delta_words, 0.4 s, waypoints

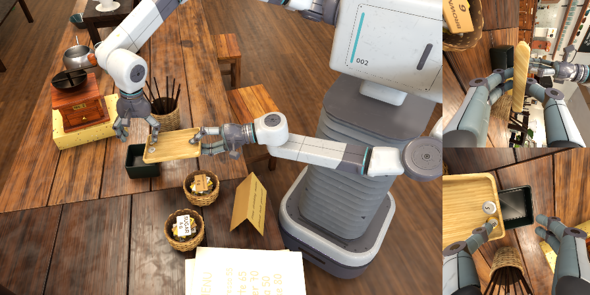R -274 663 684, -12 99 -2, -99 -11 4, 72, tips 0 -49 145, 12 40 147, -12 40 147. L -102 673 659, -98 21 0, -21 -98 0, 0, tips 0 9 145, 12 -9 146, -12 -9 146. Camera 1592, -3 72 69, 100 4 0

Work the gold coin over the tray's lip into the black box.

R left 9 up 3 away 1 tipaway 1 close 17t500517499i500500500m500500500 L right 3 away 1 tipaway 0 close 1t500481490i500521489m500521489
